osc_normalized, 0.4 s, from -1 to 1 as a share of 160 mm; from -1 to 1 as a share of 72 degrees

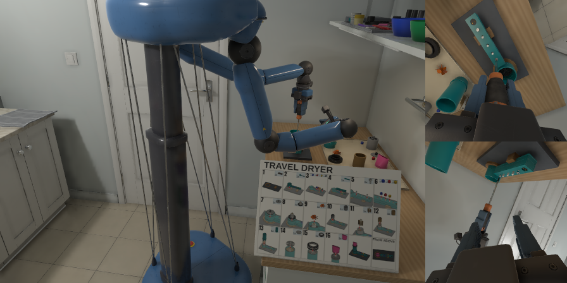R 512 -297 1021, 47 81 -34, -81 26 -52, 56. L 621 -132 1027, 0 0 -100, 5 100 0, 32. Base. Camera -721 -939 1547, 61 67 -42, 74 -67 0

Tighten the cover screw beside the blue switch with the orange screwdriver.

[0.000, 0.000, 0.000, 0.000, 0.000, 0.000, -0.20, 0.002, -0.007, 0.006, -0.001, 0.000, 0.668, 0.99, 0.000, 0.000, 0.000]
